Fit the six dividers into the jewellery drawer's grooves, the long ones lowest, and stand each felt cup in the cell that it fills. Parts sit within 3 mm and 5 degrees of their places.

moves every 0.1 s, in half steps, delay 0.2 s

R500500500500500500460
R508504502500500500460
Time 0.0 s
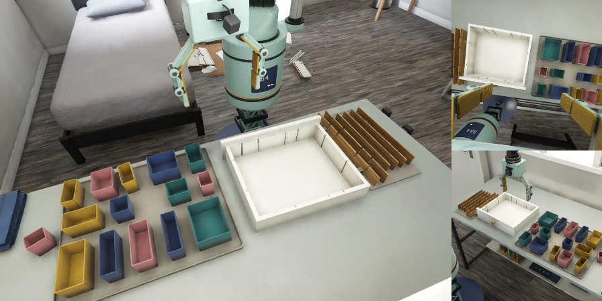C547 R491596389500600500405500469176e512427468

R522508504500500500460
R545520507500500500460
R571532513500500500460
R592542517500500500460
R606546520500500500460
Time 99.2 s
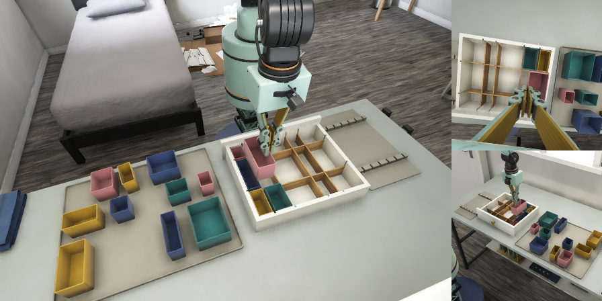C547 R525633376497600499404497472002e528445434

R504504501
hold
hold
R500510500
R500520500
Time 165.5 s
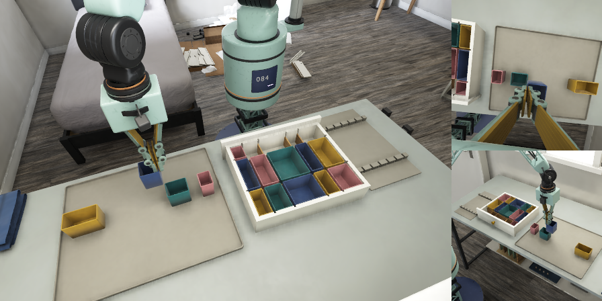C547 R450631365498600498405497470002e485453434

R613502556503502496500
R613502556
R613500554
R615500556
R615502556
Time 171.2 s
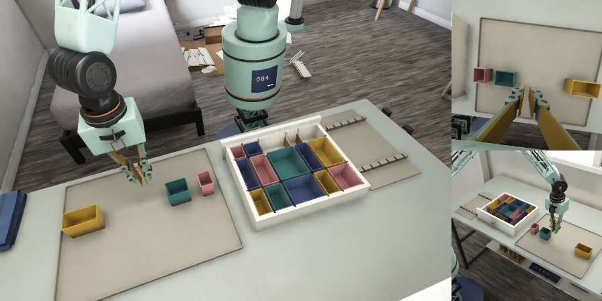C547 R429642357502600501405502470013e468468425

R388508448
R407514456
R427520467
R455524481
R478524489
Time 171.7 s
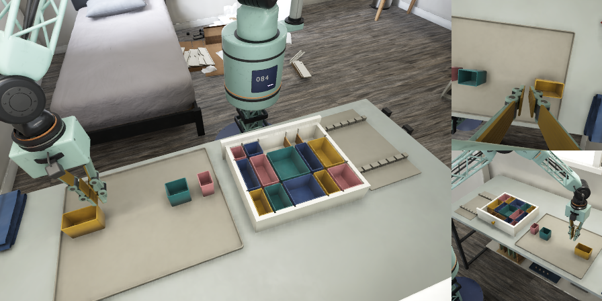C547 R401643345502600502405502469013e453484420

R495516497497500504500
hold
R500500500
hold
R500504500
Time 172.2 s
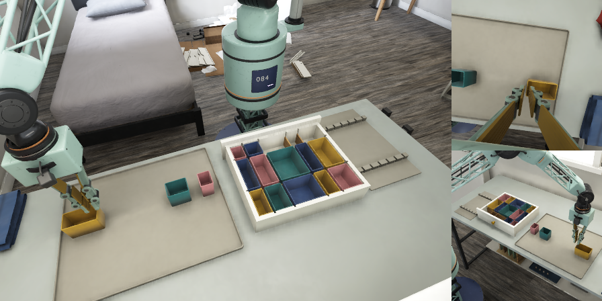C547 R397647343500600500405501469013e449489418

R500512500
R500522498
R500534498
R500540500
R500536500
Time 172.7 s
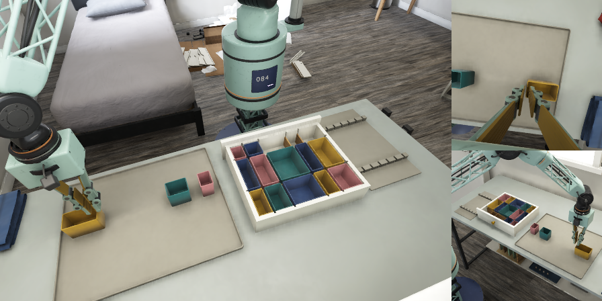C547 R397651343500600500405500469013e448492417

R500526500
hold
hold
hold
R500500500500500500487
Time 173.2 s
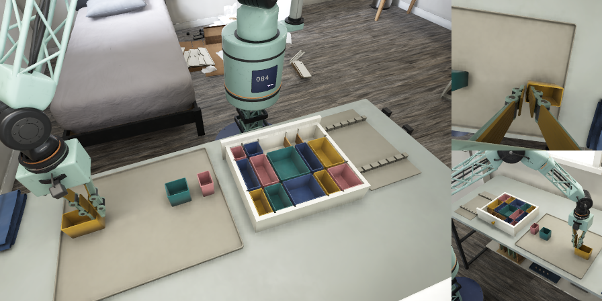C547 R397657343500600500405500469013e447495415

hold
hold
hold
hold
hold
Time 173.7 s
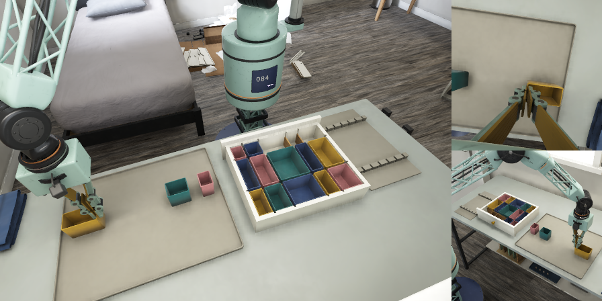C547 R397657343500600500405500469002e447495415

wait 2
R500486500
R500464500
R500428500
R505404503
R535402517
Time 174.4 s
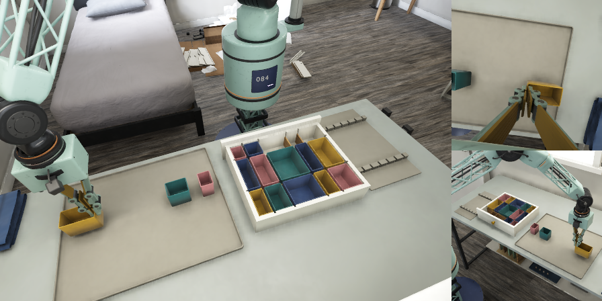C547 R397652343500600500405500469002e448493416

R569416531
R599448543
R615476548
R618496551
R620498551
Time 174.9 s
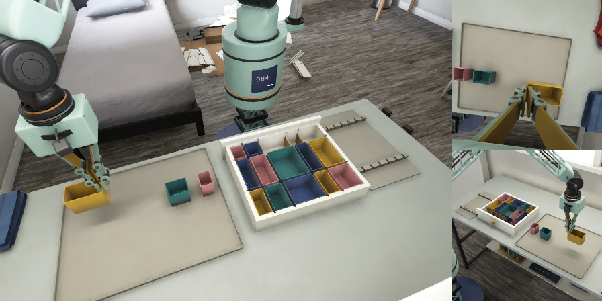C547 R413631350499600498405498469002e460472426

R620500551503500496500
R620502553
R622502554503502496500
R622502554
R622502554
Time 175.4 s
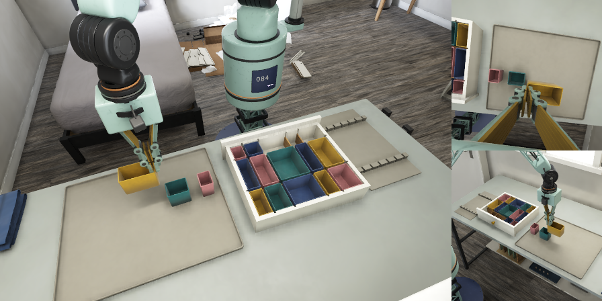C547 R448631365498600498405497470002e482454433

R620500553
R620500551
R620502551
R622502554503502496500
R620500553
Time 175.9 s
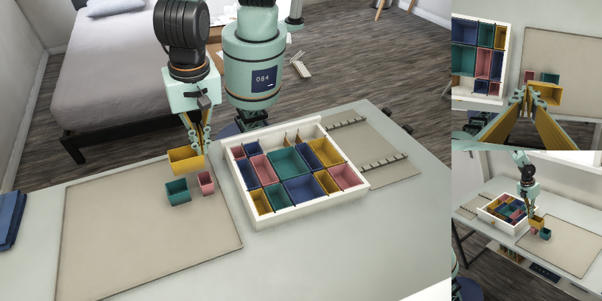C547 R477631377498600498405497470002e496447437

R620500551
R620502551
R620502553
R620502553
R622502552
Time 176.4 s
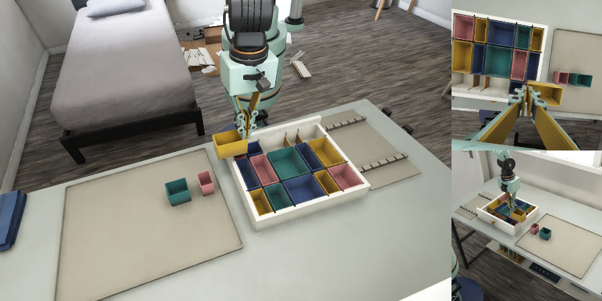C547 R510631391497600498404497471002e516440442

R618502551
R601506545503502495500
R578512536
R550516523503500495500
R528518512
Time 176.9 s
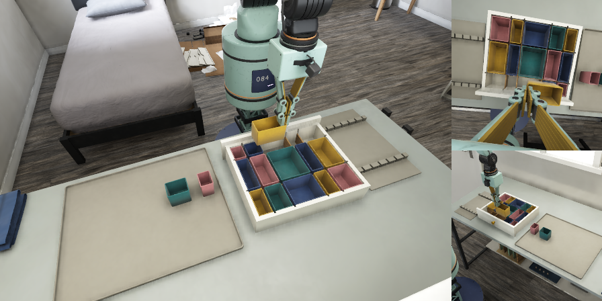C547 R541632404497600499404497472002e539437447

R511514504
hold
hold
hold
R500508500
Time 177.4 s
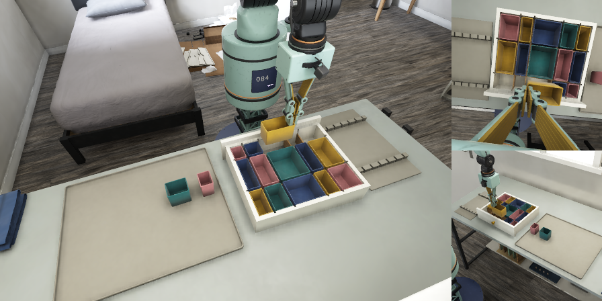C547 R545634406499600500404499472002e540438445

R502518500
R502526498
R500528500
R500532500
R500538500
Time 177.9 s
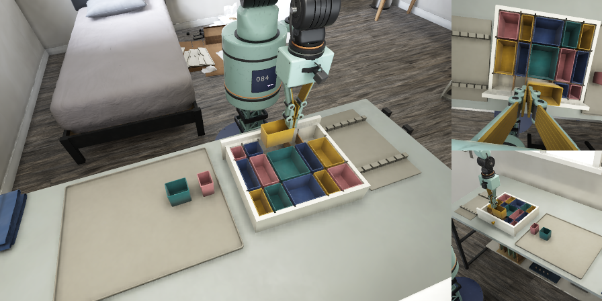C547 R545639406499600500404499472002e541441442

R500548500
R500554500
R500550500
R500538502
R500526502
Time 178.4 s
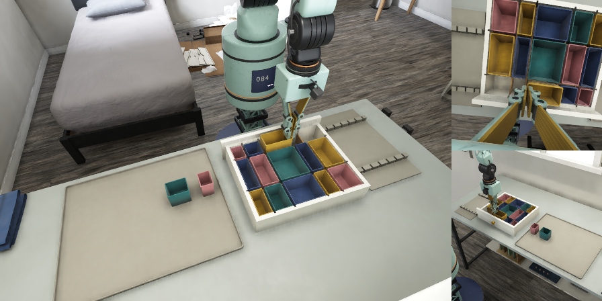C547 R545652406499600500404499472002e543452427

R500518500500500500510
R500510500500500500507
hold
hold
hold
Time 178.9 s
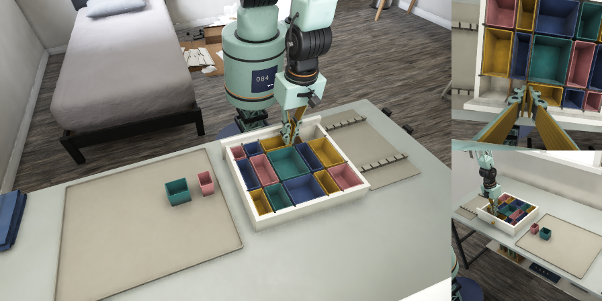C547 R545657406499600500404499472013e544455423

hold
hold
R500484500
R496466499
R481444492
R459434479
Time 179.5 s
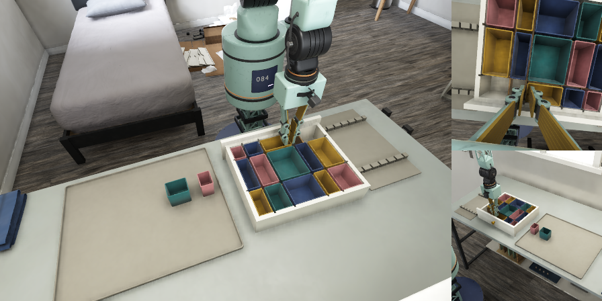C547 R545656406499600500404499472013e543454424

R428448465
R400472451
R385494442
R383498443500498502500
R383500443
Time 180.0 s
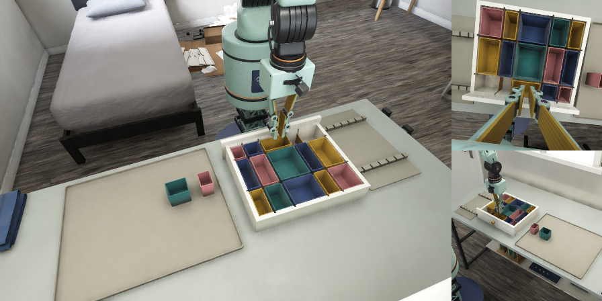C547 R531643399500600500404500472013e530445434

R383502445
R383502445499500504500
R381502443
R381502443499498504500
R383502443
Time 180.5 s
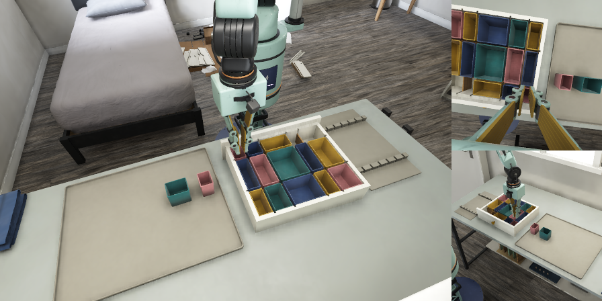C547 R497642383502600501404502471013e504451430

R383502443
R381502445
R383504443497498505500
R388508446
R403512454
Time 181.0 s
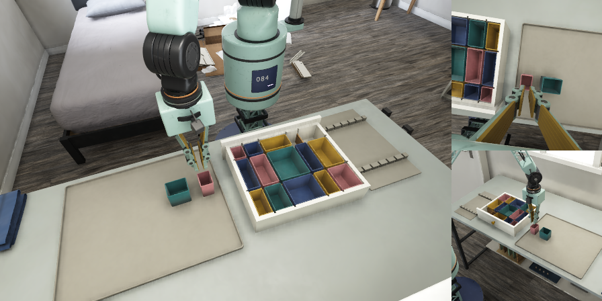C547 R468642370502600501405502470013e489457427

R424516464
R453522478
R478524489
R493516496
hold
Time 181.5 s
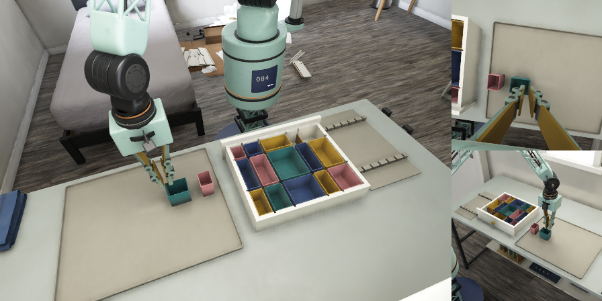C547 R446646359501600501405502469013e475467422

hold
hold
R500512500
R500524500
R500536498
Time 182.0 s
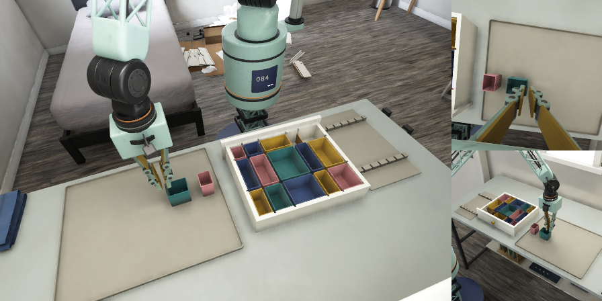C547 R445647359500600500405500469013e475468421

R500540500
R500536500
R500526500
R500510500
hold
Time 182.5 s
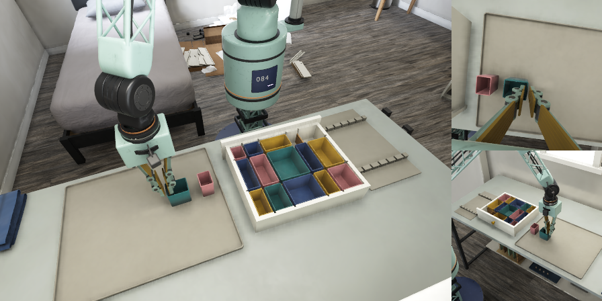C547 R445657359500600500405500469013e473474417

hold
R500500500500500500487
hold
hold
hold
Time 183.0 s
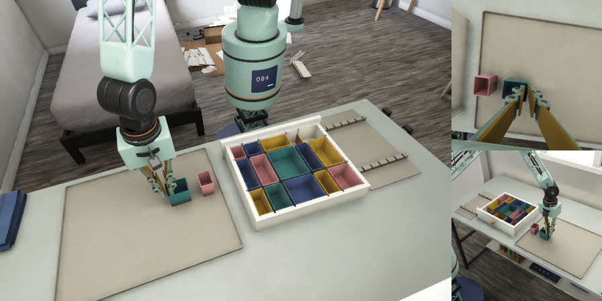C547 R445657359500600500405500469010e473474417

hold
hold
R500486500
R500466500
R500434500
R504412501
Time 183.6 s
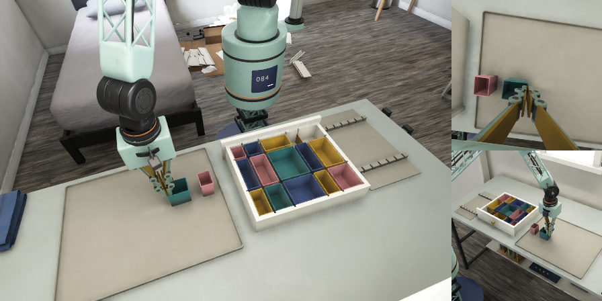C547 R445656359500600500405500469002e473473417

R528404514
R558414526
R588442538502502498500
R604472548
R612494552
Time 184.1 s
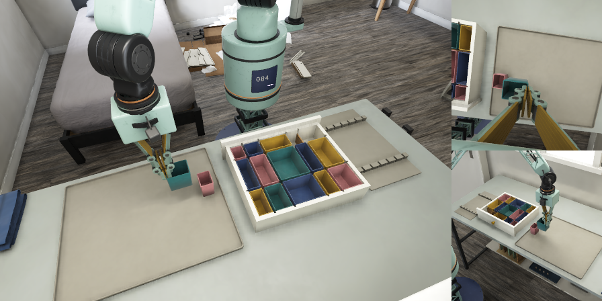C547 R453633362499600499405499469002e486455431

R613500554
R613500554
R614502552
R615502554503502495500
R615502554
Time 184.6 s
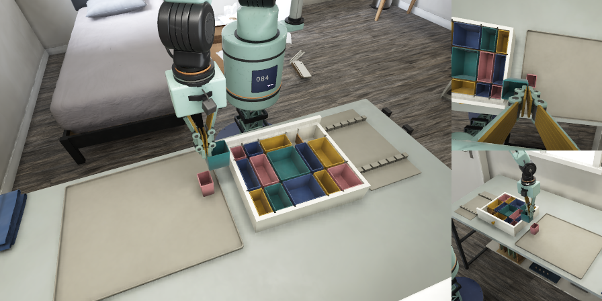C547 R480631374498600499405498470002e500447436

R613500554
R614502552
R614502552
R613502554503502495500
R613502554
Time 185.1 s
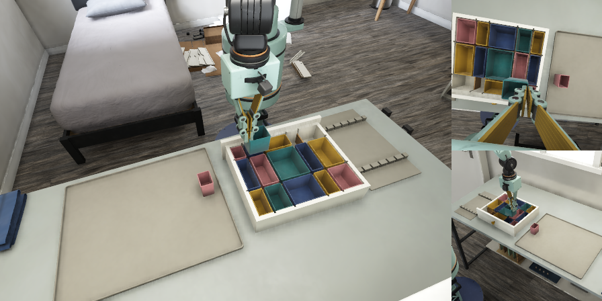C547 R511631388499600499404498471002e518441441

R614502552
R613502554
R608504551
R593506544
R572510535
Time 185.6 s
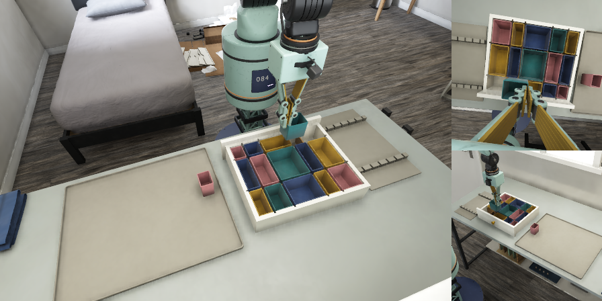C547 R542631402499600499404498472002e538437447

R547516522
R524518511
R509512504
hold
hold
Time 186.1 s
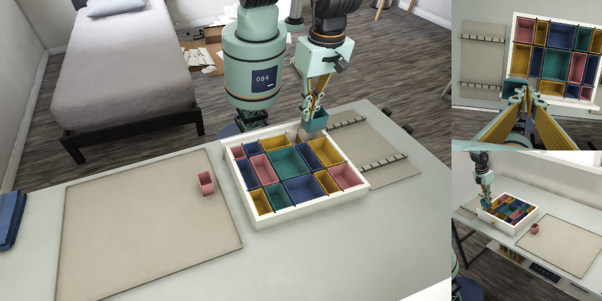C547 R558634410500600500404500472002e549438448

R500502500
hold
R500510500
R500518500
R500524500
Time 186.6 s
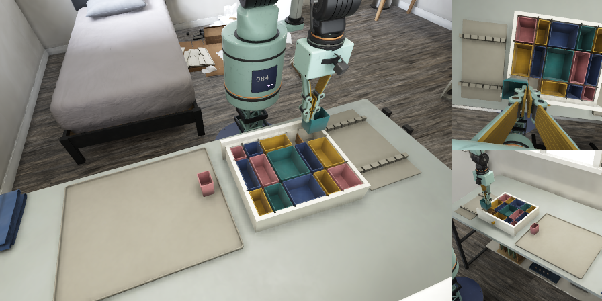C547 R559635410501600500404501472002e549438447

R500526502
R500534502
R500540500
R500546500
R500552500
